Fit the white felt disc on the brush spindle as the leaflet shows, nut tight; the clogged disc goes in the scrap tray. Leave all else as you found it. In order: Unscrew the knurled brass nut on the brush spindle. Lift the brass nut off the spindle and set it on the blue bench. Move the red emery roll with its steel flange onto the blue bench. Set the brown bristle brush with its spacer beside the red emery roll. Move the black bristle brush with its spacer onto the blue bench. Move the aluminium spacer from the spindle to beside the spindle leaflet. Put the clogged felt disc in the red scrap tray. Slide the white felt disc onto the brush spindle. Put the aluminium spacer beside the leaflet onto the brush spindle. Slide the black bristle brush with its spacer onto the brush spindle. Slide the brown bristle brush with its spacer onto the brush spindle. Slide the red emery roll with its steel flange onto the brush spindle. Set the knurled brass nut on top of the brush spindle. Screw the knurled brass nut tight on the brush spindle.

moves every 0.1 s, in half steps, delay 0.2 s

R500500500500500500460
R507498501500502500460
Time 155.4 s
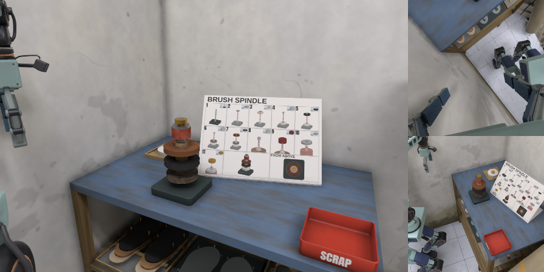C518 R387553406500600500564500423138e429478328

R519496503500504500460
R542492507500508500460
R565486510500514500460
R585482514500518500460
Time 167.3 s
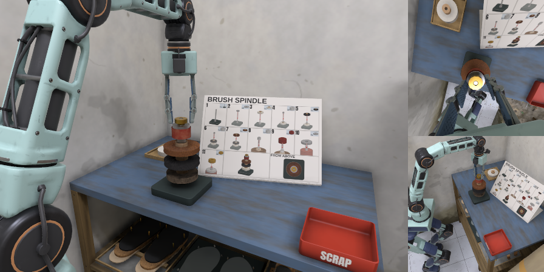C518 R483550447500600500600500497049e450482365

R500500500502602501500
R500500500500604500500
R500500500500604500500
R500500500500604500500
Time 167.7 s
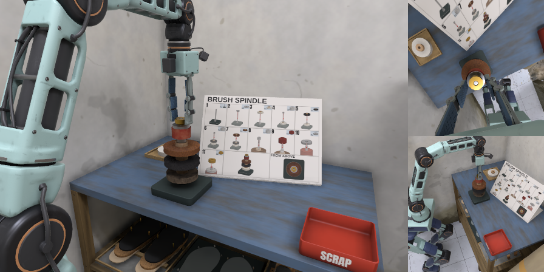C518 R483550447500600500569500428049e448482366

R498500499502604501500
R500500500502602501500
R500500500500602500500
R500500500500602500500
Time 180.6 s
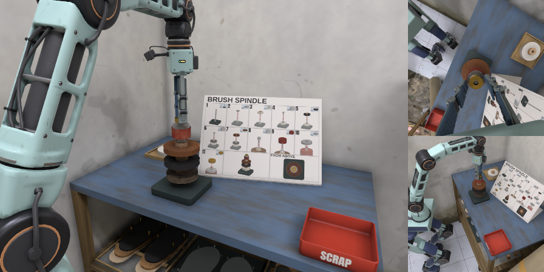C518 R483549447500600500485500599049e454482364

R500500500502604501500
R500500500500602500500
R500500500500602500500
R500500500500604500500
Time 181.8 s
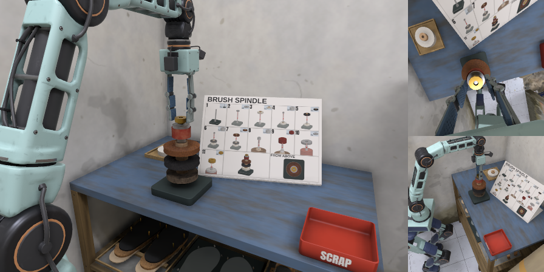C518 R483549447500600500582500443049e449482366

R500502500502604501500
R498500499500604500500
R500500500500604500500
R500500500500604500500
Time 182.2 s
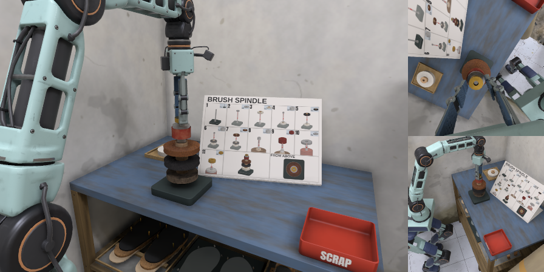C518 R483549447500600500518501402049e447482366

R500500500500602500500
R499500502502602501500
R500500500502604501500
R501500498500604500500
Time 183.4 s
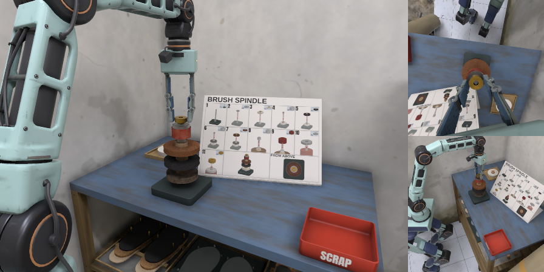C518 R483549447500600500400500506037e443482369

R500500500500398500500
R500500500500398500492
R500500500500396500500
R500500500500396500500
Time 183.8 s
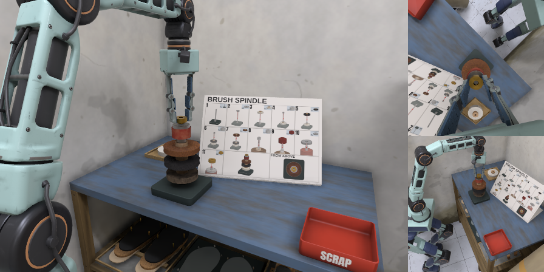C518 R483549447500600500419500441037e444482368

R500498500500396500500
R500498500500396500500
R500498500500398500500
R500498500500398500500
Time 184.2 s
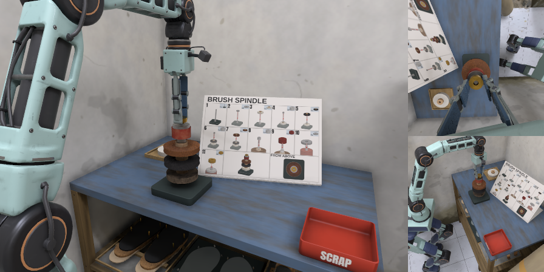C518 R483549447499600500484500401037e446482367

R500498500500396500500
R500498500501396498500
R500498500501396498500
R500498500498398499500
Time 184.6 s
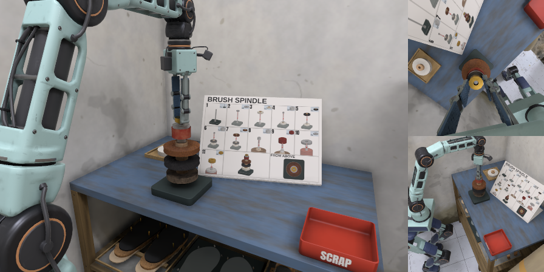C518 R483549447499600500558500418037e448482366

R500498500498396499500
R500498500500396500500
R500496500500396500500
R500496500500396500500
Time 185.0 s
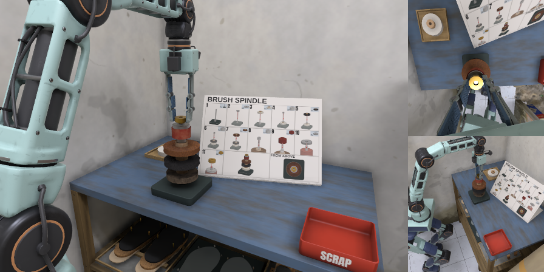C518 R483549447499600500598501482037e450482365

R500496500501398498500
R500496500501398498500
R500496500500396500500
R500496500500396500500
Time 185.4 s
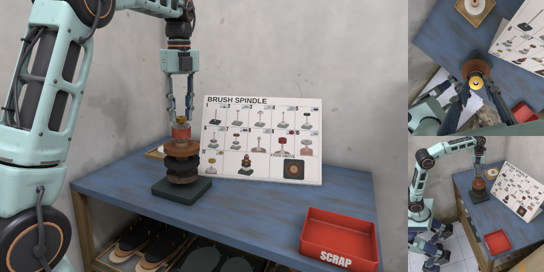C518 R483548447499600500583500556037e452482365

R500496500501398498500e501500498
R500496500501396498500
R500496500501396498500
R500496500500396500500
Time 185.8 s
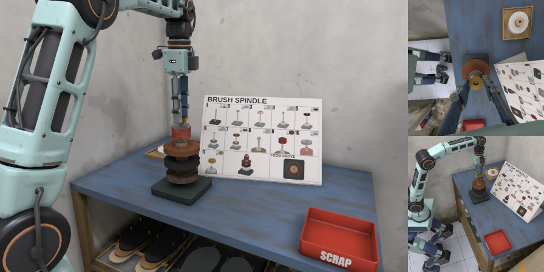C518 R483548447499600500520500598037e453482364

R500496500500396500500
R500494500500402500500
R500494500501418498500
R500494500501442498500
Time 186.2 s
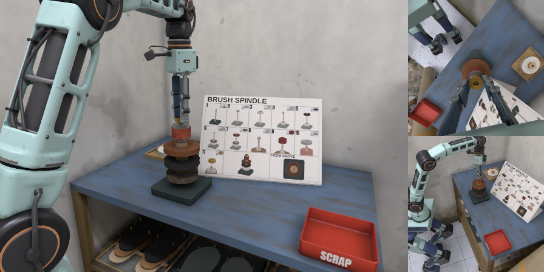C518 R483548447500600500445500584037e455483364

R500494500500468500500
hold
hold
R500500500
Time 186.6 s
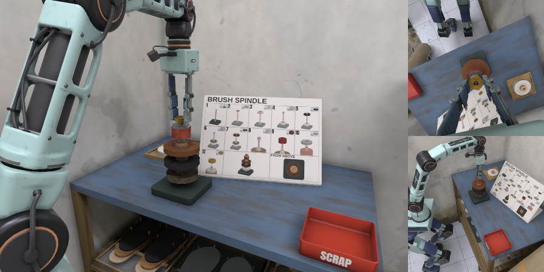C518 R482548447499600500419500558037e456483363

hold
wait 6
R500500500500504500512
R500498500500522500500
R500498500500548500500
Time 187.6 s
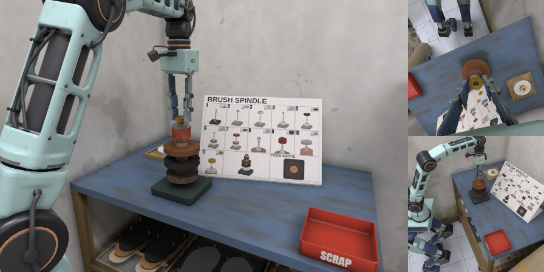C518 R482548447500600500419500558037e456483363

R500498500500576500500
R500500500500598500500
R500500500500608500500
R500500500500610500500
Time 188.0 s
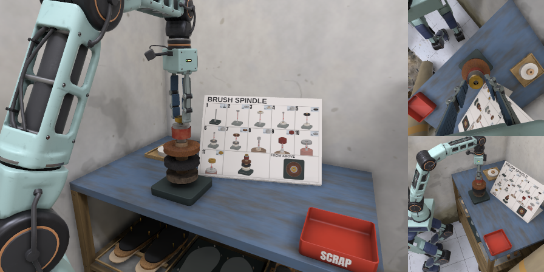C518 R483548447500600500451500587049e455483364

R500500500500610500500
R500502500500610500500
R500502500500610500500
R500500500500610500500
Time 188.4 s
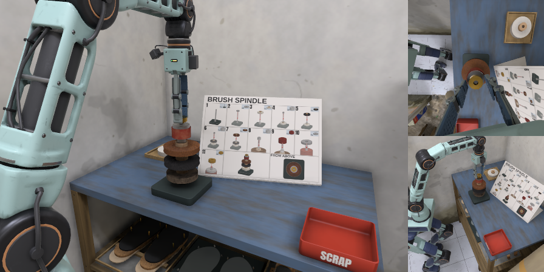C518 R483548447500600500531500595049e453482364

R500500500500612500500
R500500500500608500500
R500500500500608500500
R500500500502610501500
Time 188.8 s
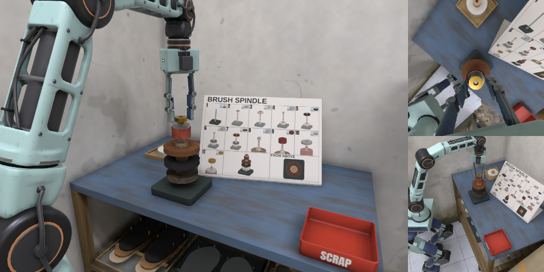C518 R483548447500600500591500542049e451482365

R500500500502610501500
R500500500500610500500
R499500502500610500500
R500500500500610500500
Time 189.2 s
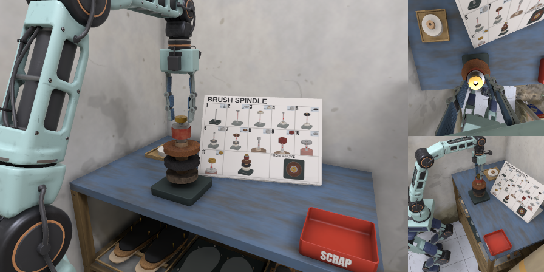C518 R483548447499600500593501462049e449482366

R501500498500610500500
R500500500500610500500
R500502500500610500500
R500502500500606500500
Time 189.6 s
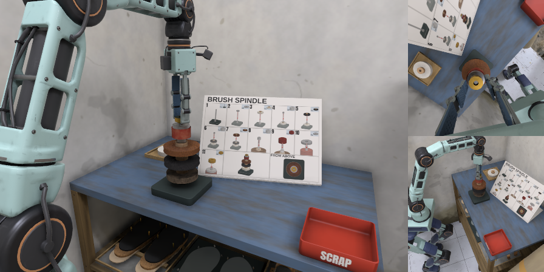C518 R483548447500600500535500406049e447482367

R500500500500586500500
R500500500500560500482
R500500500500510500500
R500500500500464500500
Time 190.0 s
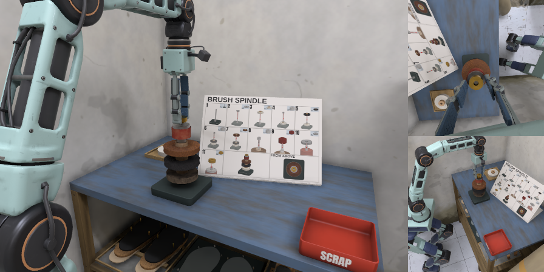C518 R483548447500600500466500406049e446482367

R500498500500426500500
R500498500500400500500
R500498500500390500500
R500498500500390500494
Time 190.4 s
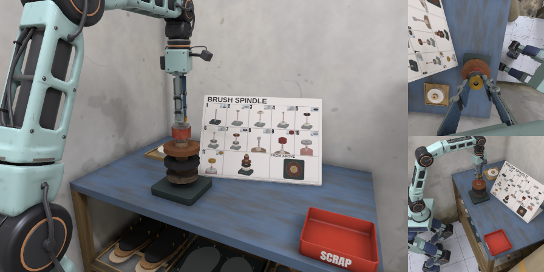C518 R483548447500600500499500400036e446482367

R500498500500392500500
R500498500500390500500
R500496500500390500500
R500496500500390500500
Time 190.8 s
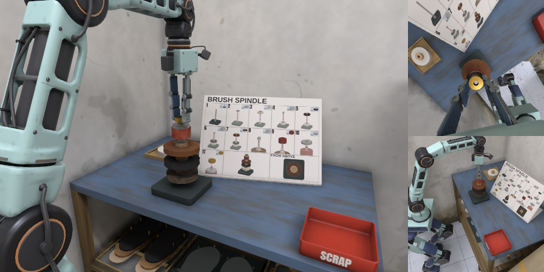C518 R483548447500600500573500431036e448482366

R500496500500390500500
R500496500500390500500
R500496500500390500500
R500496500500390500500
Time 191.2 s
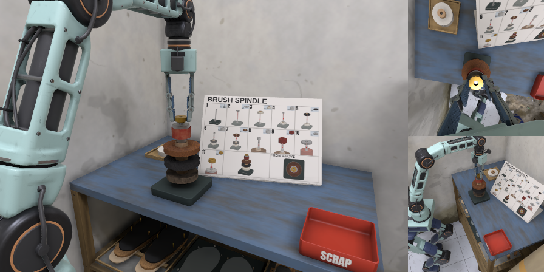C518 R483548447500600500600500507036e450482365

R500496500500388500500
R500494500500390500500
R500494500501392498500
R500494500501390498500
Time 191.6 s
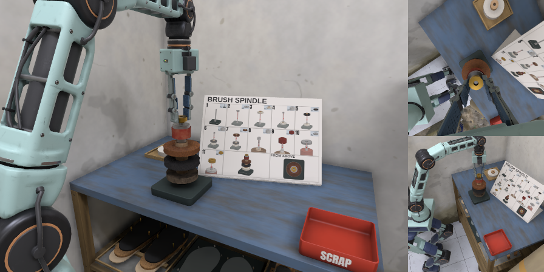C518 R482548447499600500562500578036e452482365

R500494500500390500500
R500494500500390500500
R500494500501390498500
R500494500501394498500
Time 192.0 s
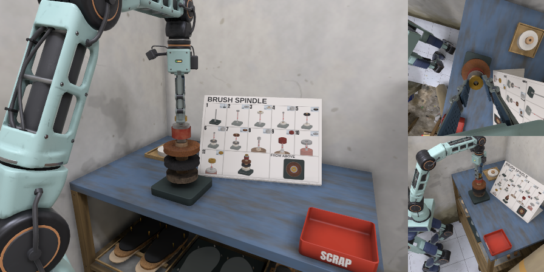C518 R482548447499600500485500599036e454483364

R500494500500414500500
R501500498497438500500
R500502500500466500500
hold
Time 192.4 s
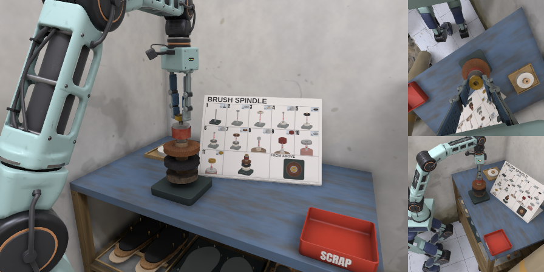C518 R483547447500600500425500566036e457483363

R500500500500498500500
hold
hold
R500486500
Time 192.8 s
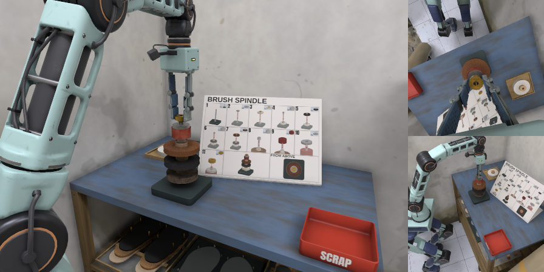C518 R483547447500600500418500558036e457483363

R498474499500502500500
R492462501500506500500
R480460504500512500500
R467470508500520500500
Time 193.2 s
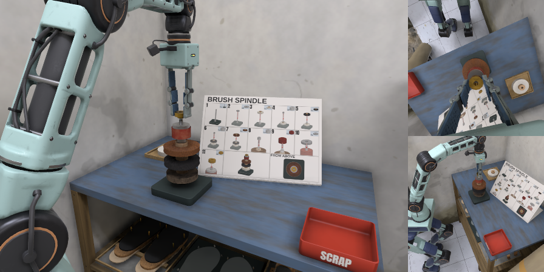C518 R482544447500600500419500559036e457483363

R456486512500528500500
R449498514500532500500
R446506514500536500500
R450514513500536500500
